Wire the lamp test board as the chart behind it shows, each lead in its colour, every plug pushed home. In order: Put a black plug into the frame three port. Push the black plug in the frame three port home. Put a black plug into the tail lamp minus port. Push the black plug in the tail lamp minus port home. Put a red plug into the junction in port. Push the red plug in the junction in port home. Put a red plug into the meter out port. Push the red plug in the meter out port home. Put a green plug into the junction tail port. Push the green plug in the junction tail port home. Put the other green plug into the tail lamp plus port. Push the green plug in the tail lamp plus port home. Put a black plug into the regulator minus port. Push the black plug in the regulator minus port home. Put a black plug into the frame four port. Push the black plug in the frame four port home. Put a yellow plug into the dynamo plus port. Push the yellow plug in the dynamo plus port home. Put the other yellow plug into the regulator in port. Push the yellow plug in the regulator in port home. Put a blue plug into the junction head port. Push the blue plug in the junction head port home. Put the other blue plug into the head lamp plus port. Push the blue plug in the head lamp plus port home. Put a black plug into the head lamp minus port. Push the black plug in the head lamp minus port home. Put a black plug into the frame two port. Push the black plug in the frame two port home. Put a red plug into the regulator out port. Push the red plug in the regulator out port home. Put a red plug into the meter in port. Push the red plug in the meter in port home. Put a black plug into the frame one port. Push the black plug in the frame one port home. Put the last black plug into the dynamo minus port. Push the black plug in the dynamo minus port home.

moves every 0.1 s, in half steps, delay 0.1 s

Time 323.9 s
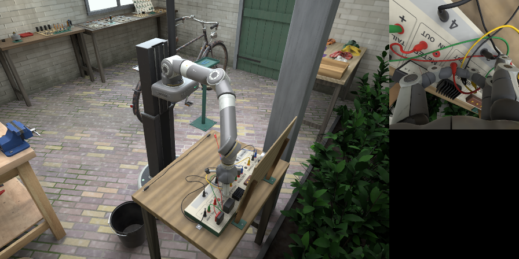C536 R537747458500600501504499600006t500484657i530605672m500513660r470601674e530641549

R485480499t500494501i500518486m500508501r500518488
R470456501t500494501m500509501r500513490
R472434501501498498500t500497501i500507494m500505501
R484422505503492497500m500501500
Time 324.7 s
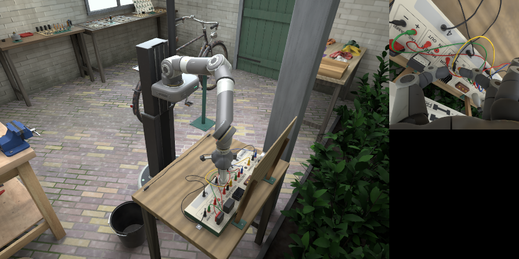C536 R532724467503600506487495599020t500477658i530625657m500521660r470625657e530619556

R504506625518456491500
R502510629518456491500
R502510629519458494500
R504510630519458494500
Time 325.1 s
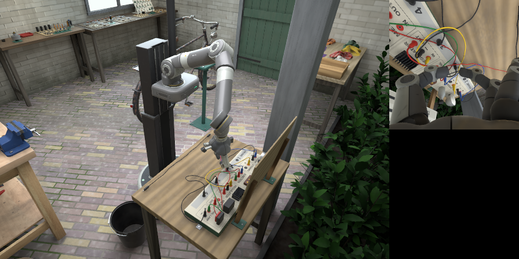C536 R532725494506598519455486588020t500477658i530625657m500521660r470625657e531605567

R504510630518456491500
R502510629518456491500
R502510629520456492500
R506512630520456492500
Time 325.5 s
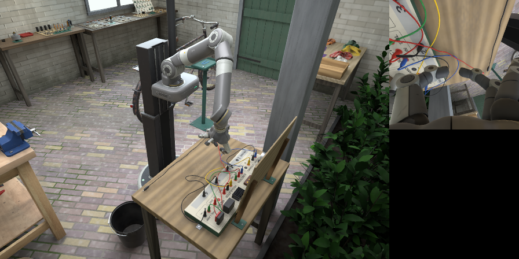C536 R533727523504595532428480567020t500477658i530625657m500521660r470625657e529595575

R507512628518456491500
R504510630517456493500
R502510629517456493500
R504514625518458491500
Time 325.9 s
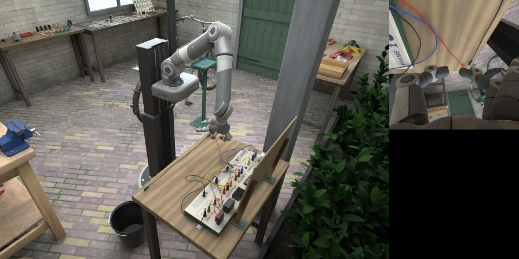C536 R533729551497590544409479537020t500477658i530625657m500521660r470625657e529590584

R504528611517460493500
R503544594515464492500
R502558570513470494500
R502566551510476495500
